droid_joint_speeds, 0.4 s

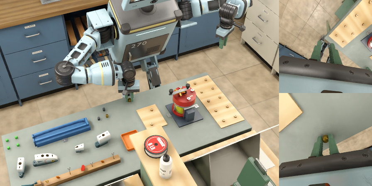R joints 109 55 -95 137 -101 86 -78, 348 -210 9, 0 0 -100, -35 -94 0, 17. L joints 144 71 -92 125 -68 105 -95, 368 327 220, 0 0 -100, 47 -88 0, 23. Torso joints 410. Base. Camera 1630 -660 1424, -65 26 -71, 39 92 -2

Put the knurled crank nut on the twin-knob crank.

[0.35, -0.14, 0.24, -0.09, 0.53, 0.21, -0.49, 1.00, -0.02, 0.00, -0.01, 0.00, -0.02, -0.02, -0.01, 0.79, 0.006, 0.000, 0.000, 0.000]
